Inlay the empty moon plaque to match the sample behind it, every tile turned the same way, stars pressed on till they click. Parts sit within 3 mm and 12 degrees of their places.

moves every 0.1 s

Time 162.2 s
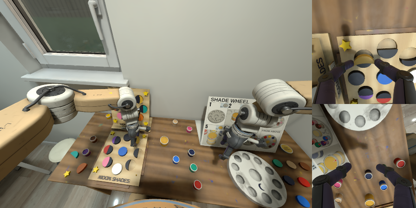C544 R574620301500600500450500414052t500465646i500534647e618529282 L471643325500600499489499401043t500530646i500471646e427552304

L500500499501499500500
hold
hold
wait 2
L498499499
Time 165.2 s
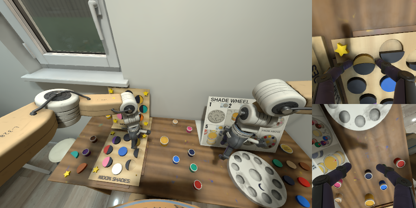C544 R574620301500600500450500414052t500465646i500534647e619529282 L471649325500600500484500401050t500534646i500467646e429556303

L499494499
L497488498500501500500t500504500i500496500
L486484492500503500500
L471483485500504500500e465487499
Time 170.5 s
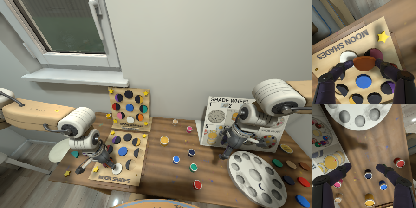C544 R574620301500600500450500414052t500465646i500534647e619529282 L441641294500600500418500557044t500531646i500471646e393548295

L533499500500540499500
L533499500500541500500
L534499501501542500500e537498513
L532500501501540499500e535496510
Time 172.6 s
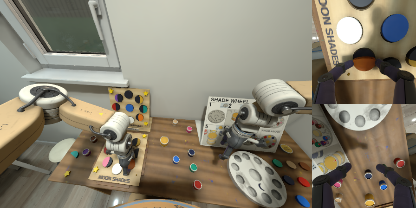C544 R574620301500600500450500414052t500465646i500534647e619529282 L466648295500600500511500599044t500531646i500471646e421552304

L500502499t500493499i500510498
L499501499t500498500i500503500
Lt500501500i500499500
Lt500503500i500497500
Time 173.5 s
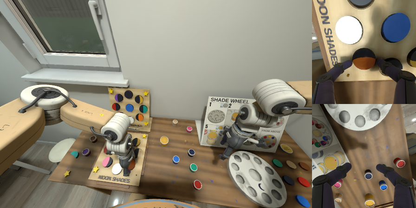C544 R574620301500600500450500414052t500465646i500534647e619529282 L466649294500600500511500599052t500535646i500466646e421553304

L499494499
L497488499500499500500t500502500i500497500
L489481501500496500500
L477476502500491500500
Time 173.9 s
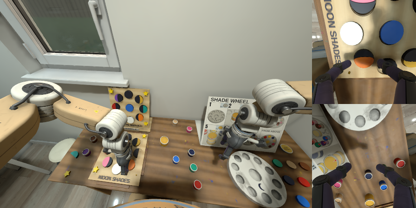C544 R574620301500600500450500414052t500465646i500534647e618529282 L464644295500600500509500600055t500536646i500465646e419549304

L459479505500484500500
L446487508500479500500
L440494508500477500500
L439498508500476500500e445494472
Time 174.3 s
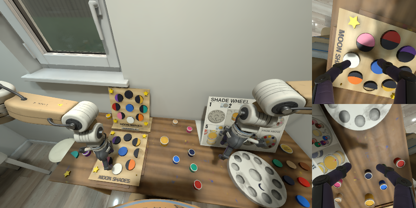C544 R574620301500600500450500414052t500465646i500534647e619529282 L443638298501600501479499598056t500536646i500464646e396544297

L439499508499475501500e450492469
L438499509499475501500
L438499509500475500500
L438499509500476500500
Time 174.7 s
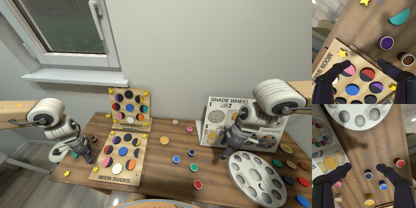C544 R575620301500600500450500414052t500465646i500534647e619529282 L416638303501600500444501583056t500537646i500464646e375542281

L439500509500476501500
L441502508500476501500
L448506507501479501500
L458511506501483501500
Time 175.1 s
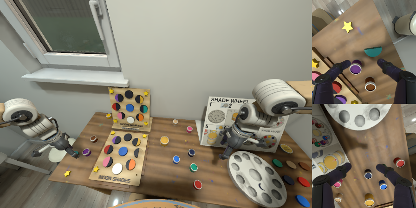C544 R575620301500600500450500414052t500465646i500534647e619529282 L389641307501600500417501556056t500537646i500464646e365543268

L474511504500490501500
L489509501500496501500
L498504500501498501500
L501500499
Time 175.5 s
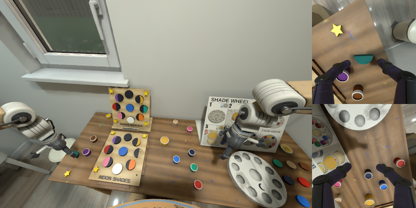C544 R575620301500600500450500414052t500465646i500534647e619529282 L383645308500600500413501550056t500537646i500464646e365545267

hold
hold
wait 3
L503498500
hold
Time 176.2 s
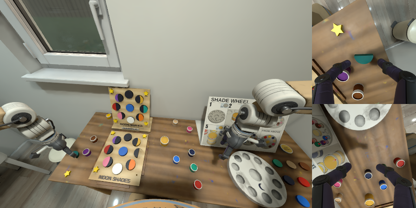C544 R575620301500600500450500414052t500465646i500534647e619529282 L384645308500600500413500550056t500537646i500464646e365545267

hold
L500507498e503502506
L499516497e504505507
L499516497
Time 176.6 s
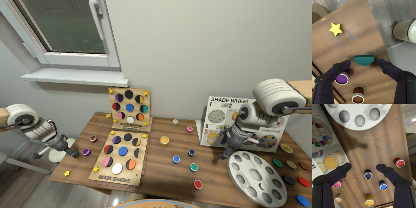C544 R575620301500600500450500414052t500465646i500534647e619529282 L384648308500600500413500550056t500537646i500464646e366545268

L500511498t500494500i500506500
L501506499t500499500i500502500
Lt500495499i500507499
Lt500495500i500505500
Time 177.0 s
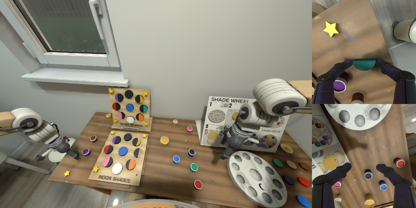C544 R575620301500600500450500414052t500465646i500534647e619529282 L384652308500600500413500550050t500534646i500467646e366547269

Lt500496500
Lt500500501i500501500
Lt500497499i500507499
Lt500493498i500511497
Lt500492498i500513497
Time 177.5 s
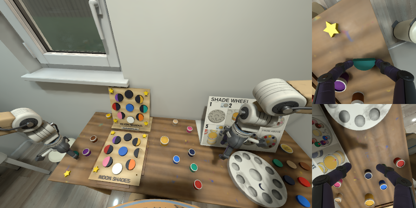C544 R575620301500600500450500414052t500465646i500534647e619529282 L384651308500600500413500550045t500531646i500470646e366547269

Lt500491498i500513497
hold
hold
hold
L500494499
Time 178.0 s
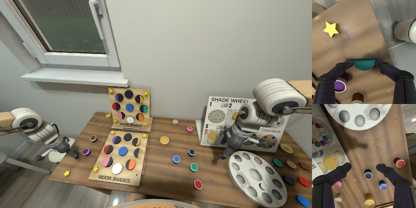C544 R575620301500600500450500414052t500465646i500534647e619529282 L384651308500600500413500550044t500531646i500471646e366547269

L501487499
L506477499500502500500
L513469499500505500500
L527468499500510500500
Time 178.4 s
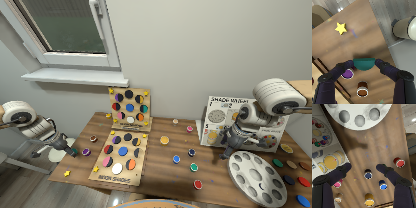C544 R575620301500600500450500414052t500465646i500534647e619529282 L386643308500600501415500553044t500531646i500471646e365543267

L543471500499515500500
L555481501499519501500e521489531
L562491501500522500500
L563497500499523500500
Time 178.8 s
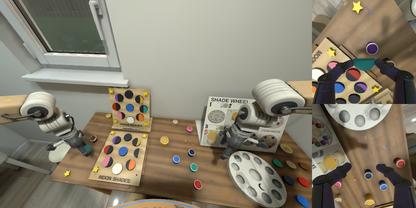C544 R575620302500600500450500414052t500465646i500534647e619529282 L408635309500600501433499574044t500531646i500471646e372540278

L563498499499523500500
L564498499500523499500
L565499500500523499500e550501535
L564499500500523499500e555499533
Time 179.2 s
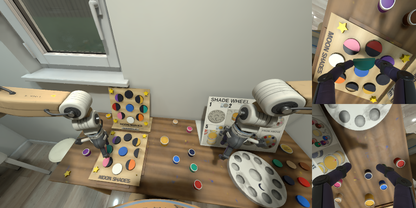C544 R575620301500600500450500414052t500465646i500534647e619529282 L436635309499600500463500593044t500531646i500471646e392541295

L563498500500523499500
L563501500500523500500
L559504500500521500500
L552510500500519499500
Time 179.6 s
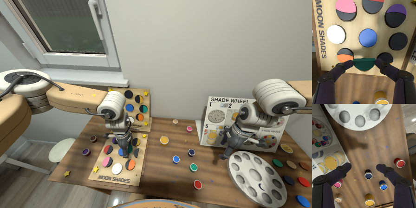C544 R574620301500600500450500414052t500465646i500534647e618529282 L466637309499600500500500600044t500531646i500471646e417541304

L540515499500515499500
L522515499501508499500
L508512499501504499500
L501505499
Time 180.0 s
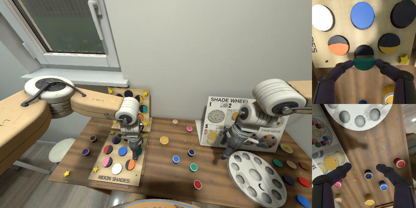C544 R574620301500600500450500414052t500465646i500534647e618529282 L475643309500600500512501599044t500531646i500471646e429546305

hold
hold
hold
hold
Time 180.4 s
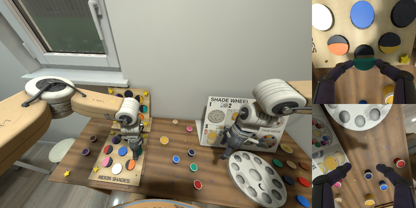C544 R574620301500600500450500414052t500465646i500534647e618529282 L475643309500600500511500599044t500531646i500471646e429547305

L497499499
L496499499
hold
hold
hold
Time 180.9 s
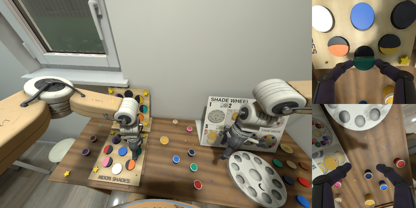C544 R574620301500600500450500414052t500465646i500534647e619529282 L475643309500600500511500599044t500531646i500471646e428547305

L501505498
L502510498
L501509499
L499506499
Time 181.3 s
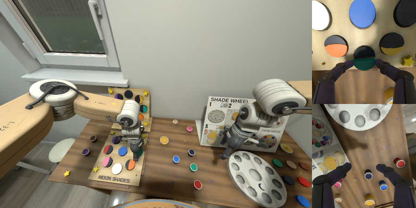C544 R574620301500600500450500414052t500465646i500534647e618529282 L475646309500600500511500599044t500531646i500471646e430549304

L497503499
hold
L498500499
L499501499
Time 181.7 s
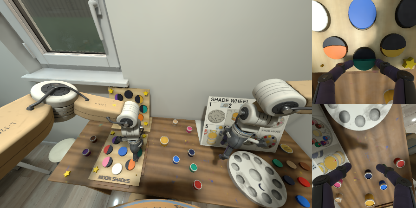C544 R574620301500600500450500414052t500465646i500534647e619529282 L475648309500600500511500599044t500531646i500471646e429550304

L499502499
L499502499t500493499i500510499
L499501499t500498500i500503500
Lt500501500i500499500
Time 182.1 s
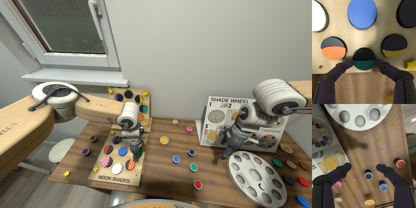C544 R574620301500600500450500414052t500465646i500534647e618529282 L475649309500600500511500599045t500531646i500470647e430551304

Lt500503500i500497500
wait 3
Lt500501500i500499500
hold
Li500499500
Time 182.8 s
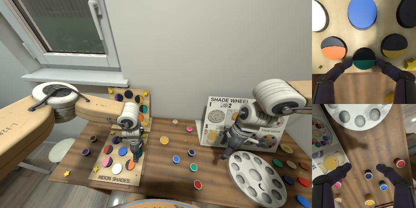C544 R574620301500600500450500414052t500465646i500534647e618529282 L475649309500600500511500599051t500535646i500467646e430551304

Li500499500
L499498499
L499494499
L497489498500499500500t500494500i500506500
L484484495500493500500t500488500i500512500
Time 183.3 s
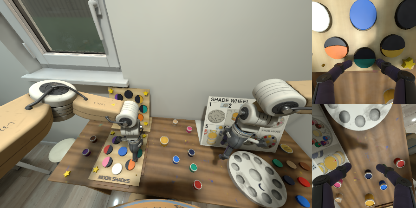C544 R574620301500600500450500414052t500465646i500534647e618529282 L474647309500600500511500599050t500534646i500467646e429549304

L469482491500485500500t500497500i500501500e470486500
L453487487500476500500t500496499i500507499e456490496
L443493485500471500500t500496500i500504500
L437496484500468500500t500496499i500505499
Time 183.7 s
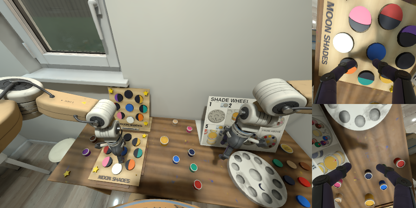C544 R574620301500600500450500414052t500465646i500534647e618529282 L456641304500600501478499597034t500526645i500475646e409545302

L438498483499468500500t500494499i500508498
L439499483499468500500t500500501i500501500
L437500482499468500500t500497500i500505499
L437500482499468501500t500500501i500500501
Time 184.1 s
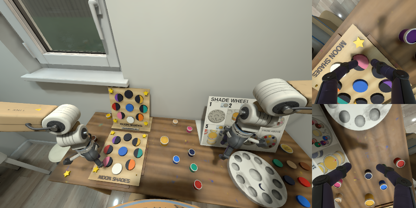C544 R575620301500600500450500414052t500465646i500534647e619529282 L429641297501600500434500575026t500522646i500480645e382546288

L438499483500468501500t500501500i500498501e454496452
L438499484500467500500t500501500e459494447
L440500484500469500500t500501500
L446503485500472501500
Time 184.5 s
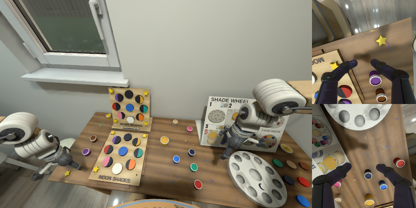C544 R575620301500600500450500414052t500465646i500534647e619529282 L399642290501600500405500530028t500522646i500478646e364544265

L454505487500476501500
L470507491500484501500
L486506495500492500500
L495503498
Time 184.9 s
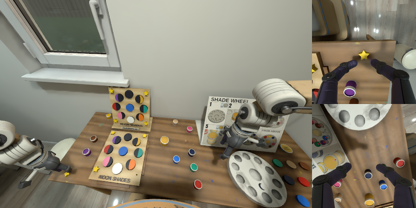C544 R575620302500600500450500414052t500465646i500534647e619529282 L387645287501600500400501510028t500523646i500478646e359545252

L499500499
L500499499500500501500
hold
hold
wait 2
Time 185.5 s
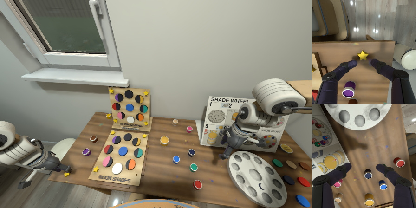C544 R575620302500600500450500414052t500465646i500534647e619529282 L387645287500600500400500510028t500523646i500478646e359545252

L502498500
L503498500
hold
hold
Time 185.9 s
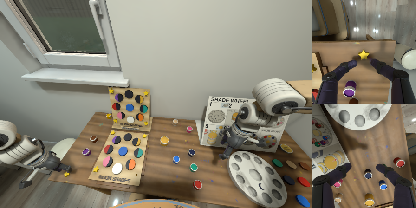C544 R575620302500600500450500414052t500465646i500534647e619529282 L388645287500600500400500510028t500523646i500478646e359545253

hold
L501507498
L501515498
L500516498
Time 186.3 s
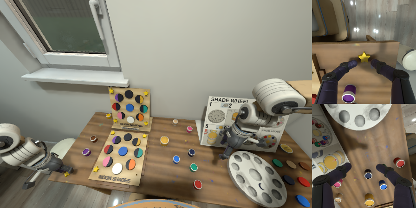C544 R575620302500600500450500414052t500465646i500534647e619529282 L388649287500600500400500510028t500523646i500478646e359546254

L500513499t500495500i500505500
L501506499t500498500i500501500
Lt500496499i500507498
Lt500496500i500504500
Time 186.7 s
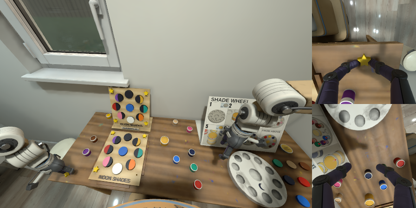C544 R575620302500600500450500414052t500465646i500534647e619529282 L388652287500600500400500510022t500519646i500481646e360548256

hold
Lt500497501i500502501
Lt500496500i500504500
Lt500496500
Lt500498499i500503499
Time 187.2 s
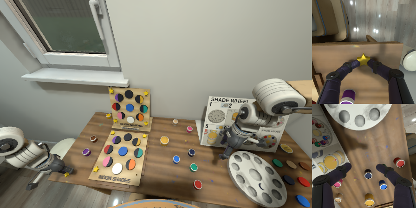C544 R575620302500600500450500414052t500465646i500534647e619529282 L388652287500600500400500510014t500515646i500485647e360548255

Lt500494497i500509496
Lt500490495i500515493
Li500515494
Lt500490496i500515494
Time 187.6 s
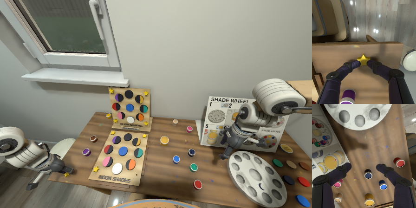C544 R575620302500600500450500414052t500465646i500534647e619529282 L388652287500600500400500510011t500514645i500486646e360548255

hold
Lt500492497i500513495
Lt500496499i500508498
L500498499t500497499i500506498
L500494499t500496499
L502488499500501500500
L511480498500506500500
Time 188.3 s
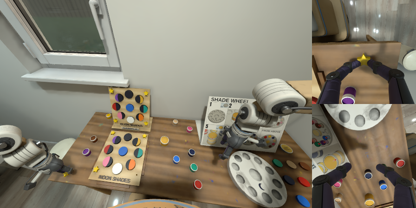C544 R575620302500600500450500414052t500465646i500534647e619529282 L389649287500600500401500511012t500515646i500486646e360547255

L524474498500514500500
L541478498500524500500t500494498i500508497e510494527
L556485497500534500500t500493497i500509496e521497546
L563492497500539501500t500492497i500511496e531501559
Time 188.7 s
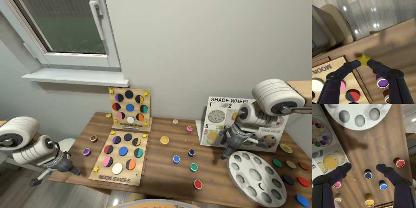C544 R575620302500600500450500414052t500465646i500534647e619529282 L404642286500600501410500543012t500514646i500486646e364545265

L564497496499539500500e542505562
L563499496499538500500e552507560
L565499495500540499500i500512496e562506556
L565498496500540499500e569505547
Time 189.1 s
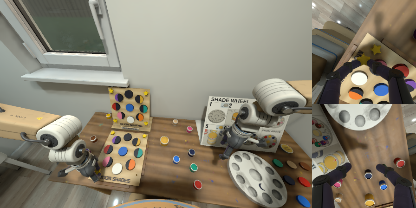C544 R575620301500600500450500414052t500465646i500534647e619529282 L435641284500600500457499590011t500514646i500486646e386547291

L566498496500540500500i500512495e573505539
L566499496500540500500e578497530
L564500495499539499500e573493519
L557500496500535499500
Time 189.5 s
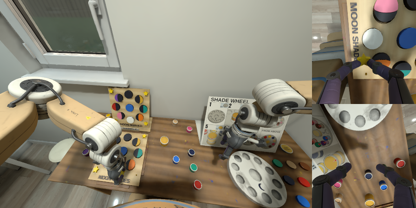C544 R574620301500600500450500414052t500465646i500534647e618529282 L463642283499600500515500599011t500514646i500486646e419547304

L547501496500529499500t500490496i500514494
L532502497500520499500
L518502498500512499500
L507501499500506499500t500492496i500512495
